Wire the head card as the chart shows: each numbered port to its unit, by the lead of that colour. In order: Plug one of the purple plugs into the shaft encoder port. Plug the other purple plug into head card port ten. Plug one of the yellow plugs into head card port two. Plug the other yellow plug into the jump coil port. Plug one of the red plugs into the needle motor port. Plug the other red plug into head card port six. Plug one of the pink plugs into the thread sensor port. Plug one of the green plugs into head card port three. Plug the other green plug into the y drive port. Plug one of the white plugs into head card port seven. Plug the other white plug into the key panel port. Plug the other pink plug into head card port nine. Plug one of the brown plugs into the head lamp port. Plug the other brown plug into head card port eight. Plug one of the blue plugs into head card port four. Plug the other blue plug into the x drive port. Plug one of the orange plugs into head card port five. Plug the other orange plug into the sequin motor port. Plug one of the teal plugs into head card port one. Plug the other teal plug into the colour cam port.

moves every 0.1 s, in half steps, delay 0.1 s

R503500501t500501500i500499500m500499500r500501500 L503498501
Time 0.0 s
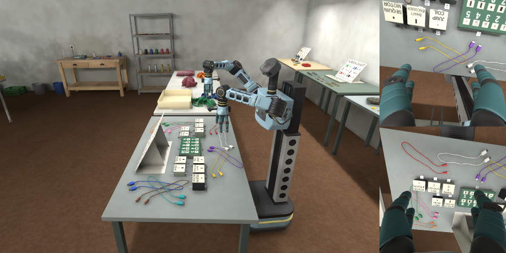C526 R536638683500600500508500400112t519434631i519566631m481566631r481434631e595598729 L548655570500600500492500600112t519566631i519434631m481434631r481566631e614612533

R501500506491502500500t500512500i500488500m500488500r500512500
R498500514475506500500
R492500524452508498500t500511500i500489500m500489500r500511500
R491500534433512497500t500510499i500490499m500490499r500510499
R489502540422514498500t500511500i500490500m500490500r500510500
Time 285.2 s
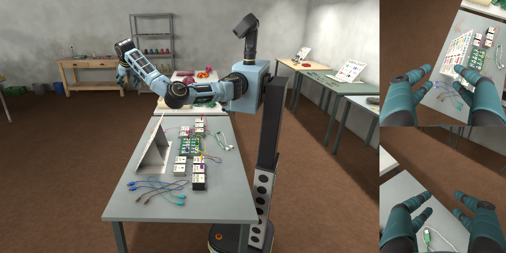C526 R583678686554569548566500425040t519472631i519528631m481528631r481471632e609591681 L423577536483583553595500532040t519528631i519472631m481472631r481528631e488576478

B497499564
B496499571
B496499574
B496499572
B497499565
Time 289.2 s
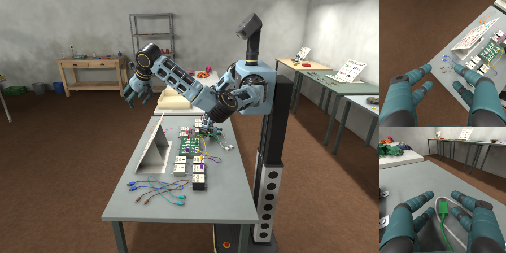C526 R557718681556534576580500441031t519476631i519523631m481524631r481476631e548626651 L446577470463583542575500566040t519528631i519472631m481472631r481528631e529576443

hold
hold
Rt500505500i500495500m500495500r500505500
hold
Rt500506500i500495500m500495500r500505500
Rt500506500i500495500m500494500r500506500
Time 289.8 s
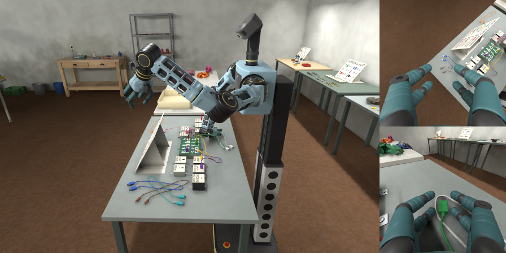C526 R557719681555535576581500441025t519479631i519521631m481522631r481479631e549627650 L446577470463583542575500566040t519528631i519472631m481472631r481528631e529576443

Rt500505500i500495500m500494500r500506500
Rt500506500i500495500m500494500r500506500
Rt500506500i500495500m500499499r500506499
Rt500506500i500495500r500507499
Rt500506500i500495500r500507499
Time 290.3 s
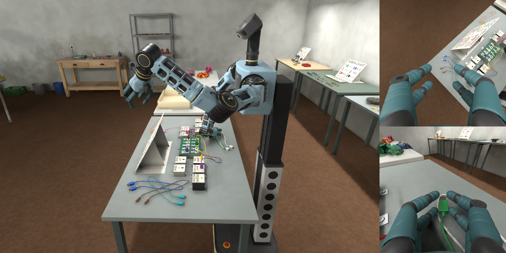C526 R557719681555535576581500441010t519488631i519514631m481519632r481483632e549627650 L446577470463583542575500566040t519528631i519472631m481472631r481528631e529576443

Rt500506500i500495500r500507499
Rt500506500i500495500m500499500r500507499
Rt500506500i500495500r500508499
Rt500496500i500502500m500489500r500504499
Rt500494499m500487499r500504498
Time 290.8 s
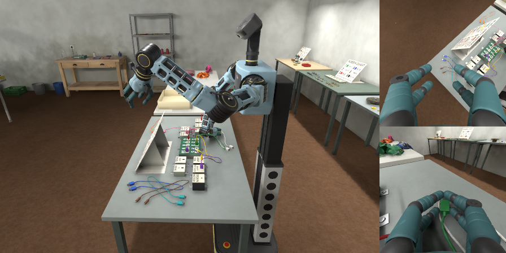C526 R557719681555535576581501441000t519495632i519509632m481521632r481486633e549627650 L446577470463583542575500566040t519528631i519472631m481472631r481528631e529576443

Rm500485498r500505497
Rm500485497
Rm500485496r500508497
R501496502m500484496r500509497
R501488502m500484495r500511496
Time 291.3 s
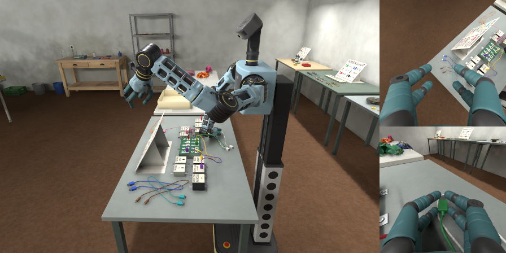C526 R557719681555535576581500441005t519490631i519511631m481516633r481484633e549627650 L446577470463583542575500566040t519528631i519472631m481472631r481528631e529576443

R502476504m500484494r500512496
R504462503m500484493r500514495
R503448501m500484493r500515495
R504442500m500483492r500517494
R503454501r500518494
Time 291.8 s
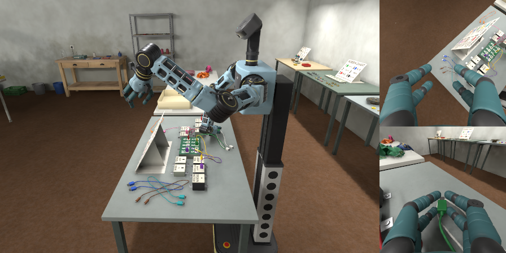C526 R557714681555535576581500441005t519490631i519511631m481514633r481483633e548622655 L446577470463583542575500566040t519528631i519472631m481472631r481528631e529576443

R503474501m500483491r500519493
Rm500482491r500520492
Rr500521492
Rm500481491r500522491
Rm500480490r500523490
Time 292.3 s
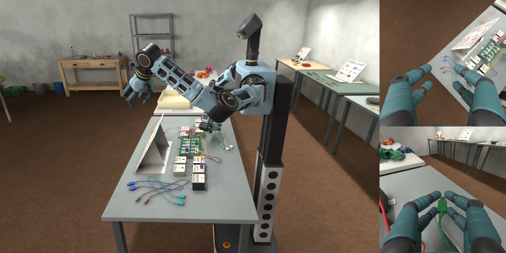C526 R557708681555535576581500441005t519490631i519511631m481514632r481483633e549618659 L446577470463583542575500567040t519528631i519472631m481472631r481528631e529576443

R501484497498500501500r500524490
R497460490495498503500m500479490r500525489e499462528
R490424481492496506500m500478489r500525489
R487392471487496509500m500477489r500526488
R484366465485496510500m500476489r500527488
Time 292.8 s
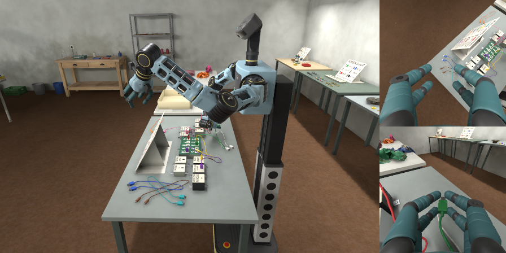C526 R556701679553539575582500442005t519490631i519511631m481515632r481484633e549613663 L446577470463583542575500566040t519528631i519472631m481472631r481528631e529576443

R484354461483496511500m500476488r500527487
R481354456481494512500m500475488r500528486
R475358448480492513500m500474487r500529486
R466380430478490514500r500529485
R453412410474488516500m500473486r500530485
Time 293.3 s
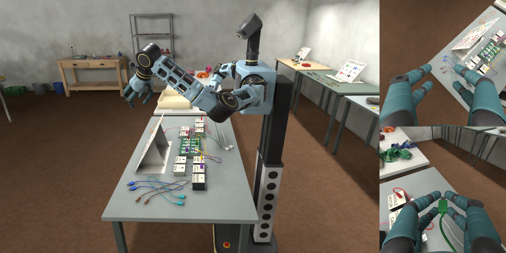C526 R551672670545554571584500446005t519490631i519511631m481515632r481485633e560594677 L446577470463583542575500566040t519528631i519472631m481472631r481528631e529576443

R442448388471486518500m500472486r500531484
R433474377466486518500m500472485r500531483e439502478
R432490371465484519500m500471485r500532483
R431498369464484517500m500470484r500533482
R431502369464484517500
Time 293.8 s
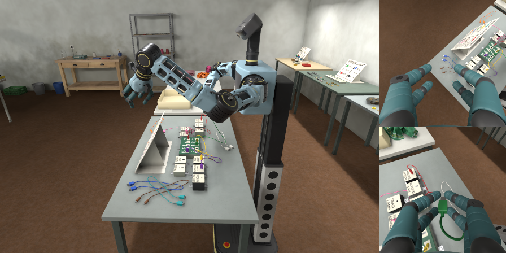C526 R538664647530573561589500455005t519489631i519511631m481515632r481485632e555591675 L446577470463583542575500567040t519528631i519472631m481472631r481528631e529576443

R431502369461484516500m500469483r500534481
R430504367461484516500m500468483r500535480
R429504368461484516500m500468482
R429504368460484514500m500467482r500536479e437512449
R429504368458484515500m500466481r500536478e442508449
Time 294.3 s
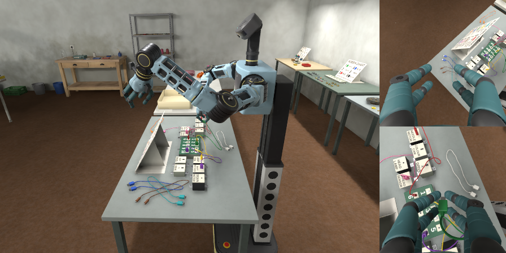C526 R523665620516589543594500466005t519489631i519511631m481515632r481485632e540594667 L446577470463583542575500567040t519528631i519472631m481472631r481528631e529576443

R428504366457484513500r500537478
R428504366457484513500m500465480r500537477
R428504366456484512500m500465479r500538476
R428504366458482511500m500464479
R426508367458482511500m500463478r500539475
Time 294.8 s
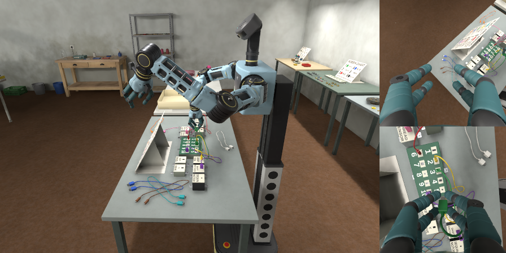C526 R508666592505598518597499477005t519489631i519511631m481515632r481485632e529597655 L446577470463583542575500567040t519528631i519472631m481472631r481528631e529576443

R426514367456484512500
R430534374455484510500m500462477
R435562385455486508500m500462476
R444592401456486507500m500461476
R452618417459488508500m500461475
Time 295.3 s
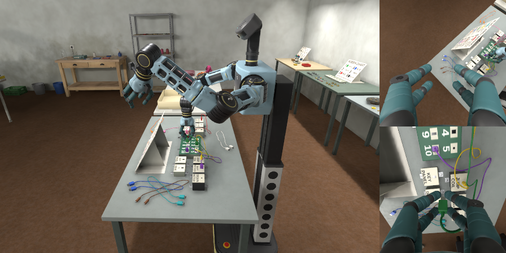C526 R494673565500599489599499488005t519489631i519511631m481515632r481485632e523603642 L446577470463583542575500567040t519528631i519472631m481472631r481528631e529576443

R463622434463490508500
R471610450470492507500
R482580466478496505500
R491546482
hold
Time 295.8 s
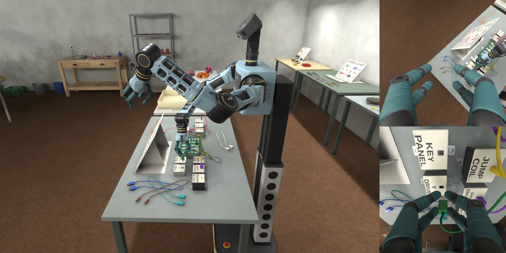C526 R486694553499595469600499495005t519489631i519511631m481515632r481485632e525616632 L446577470463583542575500567040t519528631i519472631m481472631r481528631e529576443

hold
R503502501
hold
R503502501
R501516502499498503500
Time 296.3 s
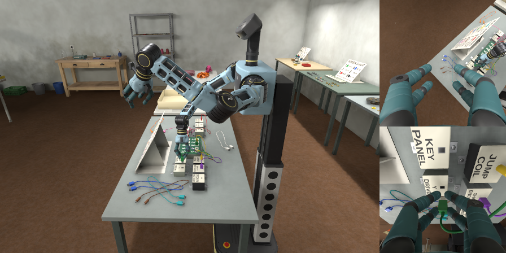C526 R486696552498594467600500495005t519489631i519511631m481515632r481485632e526617631 L446577470463583542575500566040t519528631i519472631m481472631r481528631e529576443

R501534502498498505500
R501548502499498507500
R502552504
R502540504
R501526502
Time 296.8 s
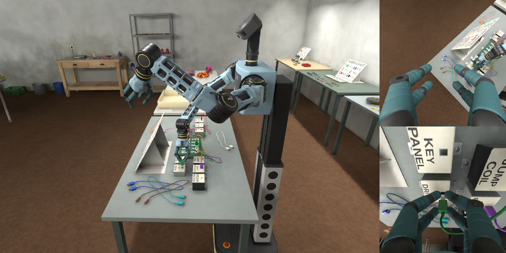C526 R486704552496594467600503496005t519489631i519511631m481515632r481485632e527620629 L446577470463583542575500566040t519528631i519472631m481472631r481528631e529576443

R503514501
R503510501
R502506504
R502506504
R501504502513500500500
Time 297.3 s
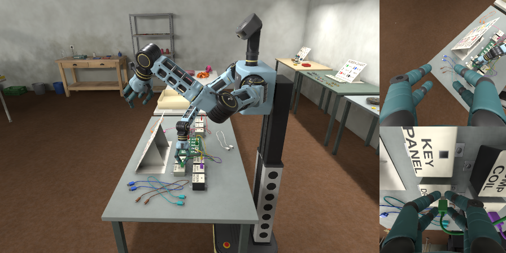C526 R486707552496594467600503496005t519489631i519511631m481515632r481485632e528621627 L446577470463583542575500566040t519528631i519472631m481472631r481528631e529576443

R502502499526500498500
R501500497538500498500
R502500499539500497500
R502500499530500500500
hold
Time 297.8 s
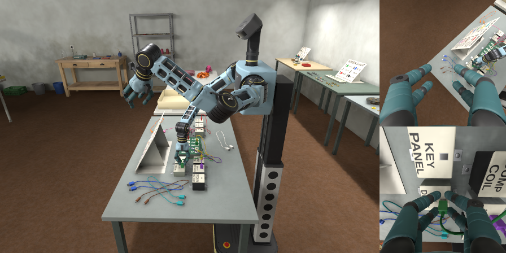C526 R486707552497599484600503496005t519489631i519511631m481515632r481485632e525620620 L446578470463583542575500567040t519528631i519472631m481472631r481528631e529576443

hold
hold
hold
hold
R502508508
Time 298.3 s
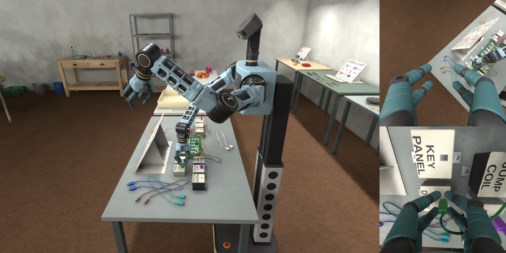C526 R486707552496599488600503497005t519489631i519511631m481515632r481485632e524619617 L446577470463583542575500566040t519528631i519472631m481472631r481528631e529576443

R501514511
R501518511
R503522510
R502522508
R502524508
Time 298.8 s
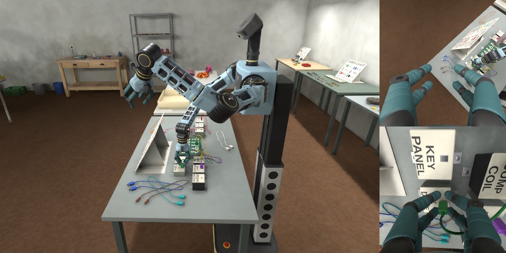C526 R486708552496599488600503497005t519489631i519511631m481515632r481485632e525619617 L447577470463583542575500567040t519528631i519472631m481472631r481528631e529576443

hold
hold
hold
hold
hold
R503508505
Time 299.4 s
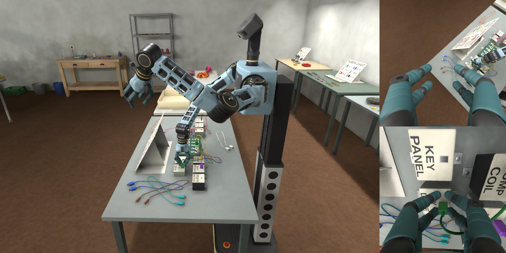C526 R486709552496599487600503497005t519489631i519511631m481515632r481486632e525620617 L446577470463583542575500567040t519528631i519472631m481472631r481528631e529576443

R503500505
R501496506
hold
hold
R503498505
R503502505
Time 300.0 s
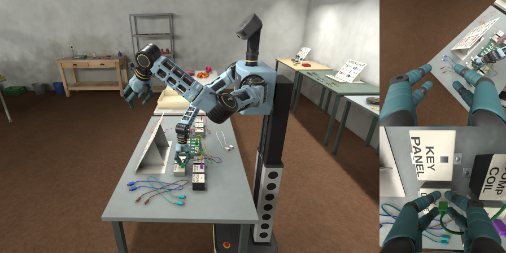C526 R486708552497599488600503497005t519489631i519511631m481515632r481486632e525620617 L446578470463583542575500566040t519528631i519472631m481472631r481528631e529576443

R503506505t500494500i500506500m500466478r500533478
R503508505t500482500i500517500m500477483r500522483
Rm500480485r500519485
Rm500483487r500517487
Rt500496500m500486490r500515490
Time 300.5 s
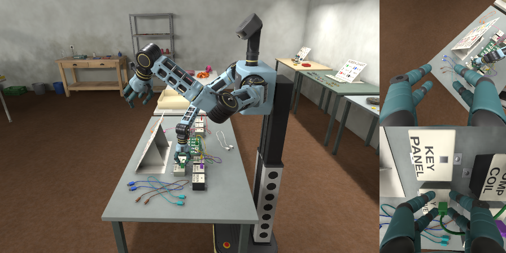C526 R486709552496599489600503497030t519476631i519522632m481515630r481485629e525620617 L446577470463583542575500566040t519528631i519472631m481472631r481528631e529576443

Rm500487492r500513492
Rm500489494r500510494
Rm500491496r500508496
Rm500493497r500506497
Rm500496498r500504499
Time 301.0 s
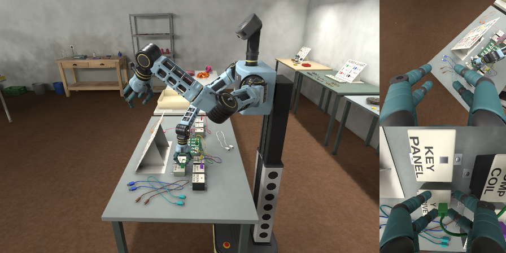C526 R486710553496599489600503497040t519472631i519528631m481516627r481484627e525620617 L446577470463583542575500566040t519528631i519472631m481472631r481528631e529576443

Rm500498500r500502500
Rm500500501r500500501
Rm500502501r500498501
R502498504m500504502r500496502
Rm500505502r500495502
Rm500507502r500492502
Rm500508502r500492502
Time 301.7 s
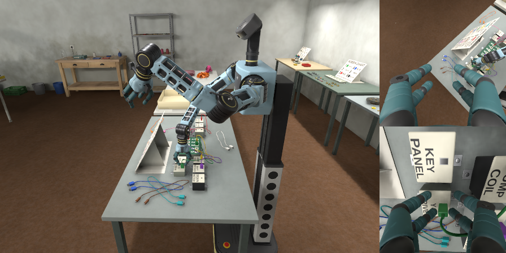C526 R486709553496599489600503497040t519472631i519528631m481519629r481480629e525620617 L446577470463583542575500566040t519528631i519472631m481472631r481528631e529576443

hold
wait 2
Rm500502500r500499500
hold
Rm500501500
hold
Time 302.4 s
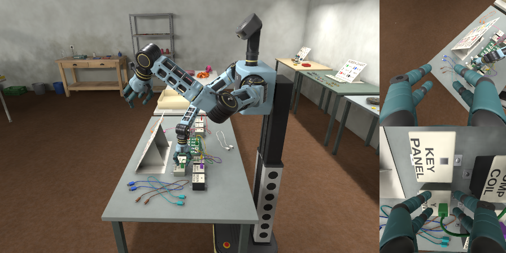C526 R486709553496599489600503497040t519472631i519528631m481528631r481472631e525620617 L446577470463583542575500566040t519528631i519472631m481472631r481528631e529576443

hold
R501468502500500496500e488482504
R503432501503502494500
R507386505512506494500
R520360512524512494500
R549370533537530492500
R578402554546548489500
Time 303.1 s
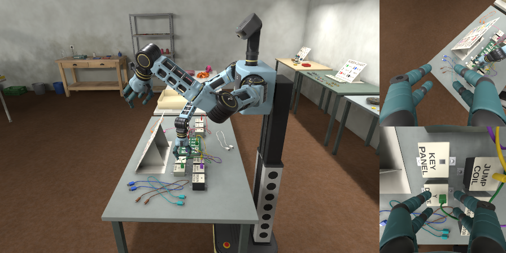C526 R487695553499600494600501494040t519472631i519528631m481528631r481472631e521613620 L446577470463583542575500566040t519528631i519472631m481472631r481528631e529576443

R600442570549566486500
R607470575547574482500
R605486576543580478500
R602492573539582475500
R599494572534582471500
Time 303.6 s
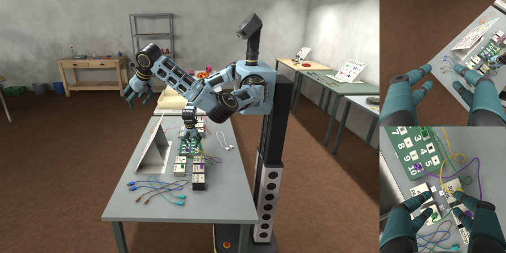C526 R505682566512597522588500453040t519472631i519528631m481528631r481472631e520610625 L446577470463583542575500566040t519528631i519472631m481472631r481528631e529576443

R598494571531582468500
R596496572529582465500
R594496573523584463500
R594498575520584460500
R592496576514584459500
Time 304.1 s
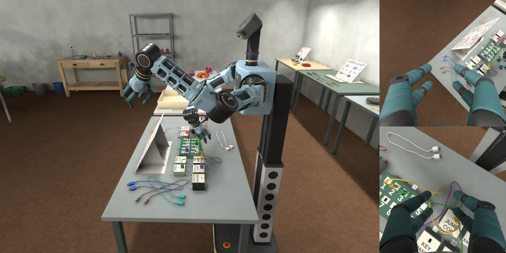C526 R525681581546585525548500412040t519472631i519528631m481528631r481472631e526615637 L446577470463583542575500566040t519528631i519472631m481472631r481528631e529576443

R590498577509582457500
R589498580504582455500t500504500i500496500m500496500r500504500
R588500582497584456500t500507499i500489498m500490498r500510498
R588506582493584456500t500503500i500497500m500497500r500503500
R587532585489582458500t500508498i500487497m500488497r500512497
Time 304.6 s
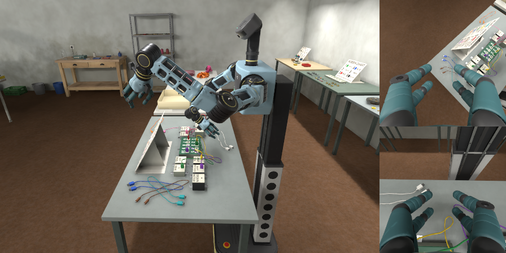C526 R543680595574566493491499400034t519475631i519525631m481525631r481475631e543615658 L446577470463583542575500566040t519528631i519472631m481472631r481528631e529576443

R587566585486576460500t500499501i500503501m500502501r500498501
R580604580484566465500
R571628571484556470500t500496501i500506501
R557626558486542478500
R546606544490532485500
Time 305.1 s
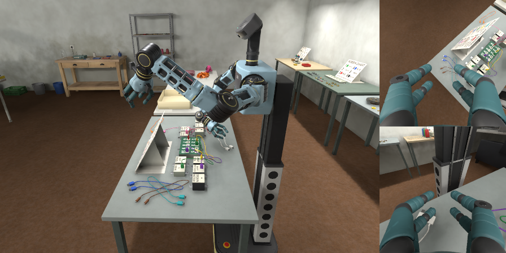C526 R560693611574542448443500418030t519476631i519523631m481523631r481477631e562614668 L446577470463583542575500566040t519528631i519472631m481472631r481528631e529576443

R532568526495518494500
hold
hold
hold
hold
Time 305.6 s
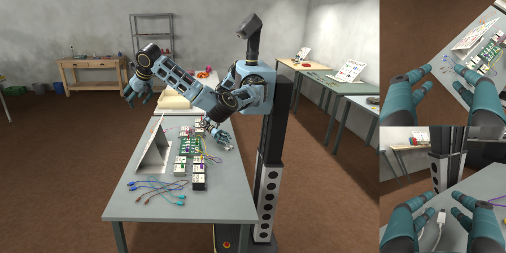C526 R565707616569534436432500427032t519476631i519524631m481524631r481476631e564622663 L446577470463583542575500566040t519528631i519472631m481472631r481528631e529576443

R500500500500500500500
hold
hold
hold
R505510504500512500500
R507520505500522500500
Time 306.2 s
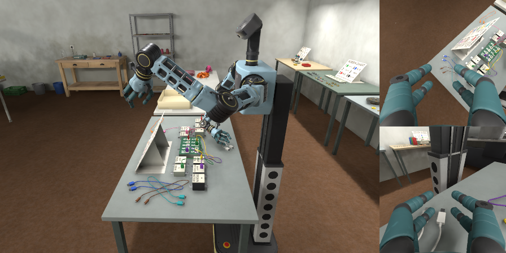C526 R565707616569534436432500427032t519476631i519524631m481524631r481476631e564622663 L446577470463583542575500566040t519528631i519472631m481472631r481528631e529576443

R509536509500528500500
R507546505501526502500
R506550503
R504546503
R503534501
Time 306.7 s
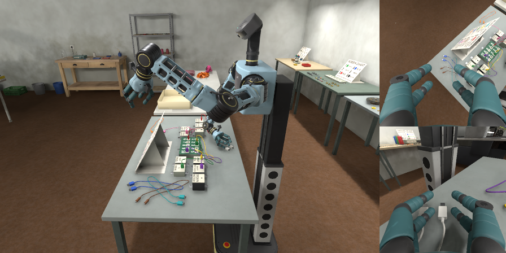C526 R566715617558534426421500439032t519476631i519524631m481524631r481476631e566626660 L446577470463583542575500567040t519528631i519472631m481472631r481528631e529576443

R500522500
R502512499
hold
hold
R503500501500500500500
Rt500505500i500495500m500495500r500505500
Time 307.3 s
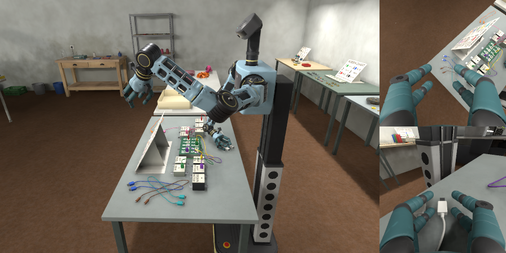C526 R566719617557534426421500439032t519476631i519524631m481524631r481476631e565630656 L446577470463583542575500566040t519528631i519472631m481472631r481528631e529576443

hold
Rt500505500i500495500r500505500
Rt500505500i500495500m500494500r500505500
Rt500505500i500495500m500494500r500505500
Rt500505500i500495500m500494500r500506500
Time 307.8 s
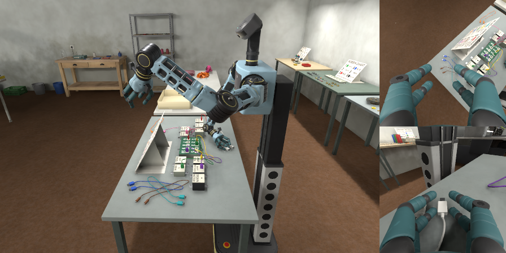C526 R566719617557534425421500439020t519482631i519518631m481520632r481481631e565630656 L446577470463583542575500566040t519528631i519472631m481472631r481528631e529576443

Rt500505500i500495500m500494500r500506500
Rt500505500i500495500m500496499r500501500
Rt500505500i500495500m500498499
Rt500505500i500495500
Rt500505500i500495500r500501499
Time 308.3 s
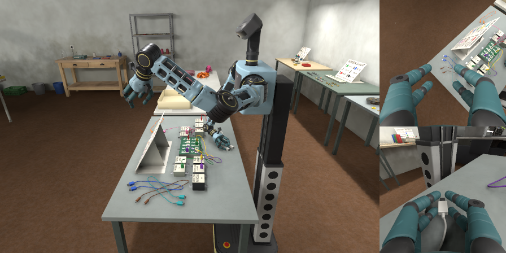C526 R566719617557534425421500439005t519490631i519511631m481517632r481483632e565630656 L446577470463583542575500566040t519528631i519472631m481472631r481528631e529576443

Rt500505500i500495500
Ri500495500
Rt500506496i500490495m500487495r500513495
Rt500505497i500492495m500487496r500512496
Rt500501498i500497497m500490497r500509498
R501498502t500497500i500502500m500493499r500506500
R503492501t500495501i500504501m500494500r500505500
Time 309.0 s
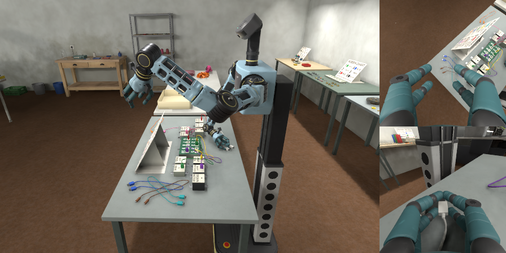C526 R566719617557534425421500439000t519494630i519507630m481516631r481485631e565630656 L446577470463583542575500566040t519528631i519472631m481472631r481528631e529576443

R503482501m500493500
R503468501m500492499r500507499
R502454499t500499500m500491498r500508498
R501442502m500490497r500510497
R501446502m500489496r500511497
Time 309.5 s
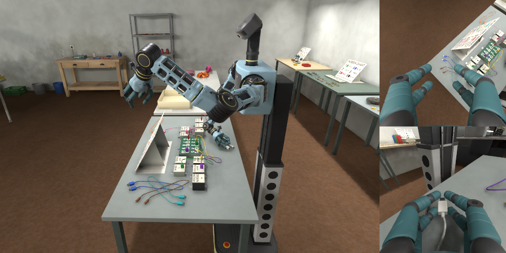C526 R566715617557534426421500439004t519489631i519510631m481516633r481484633e567626660 L446577470463583542575500566040t519528631i519472631m481472631r481528631e529576443

R501464502m500488496r500512496
Rm500487495r500513495
R502494499r500514495
Rm500486494r500515494
Rm500485494r500515494
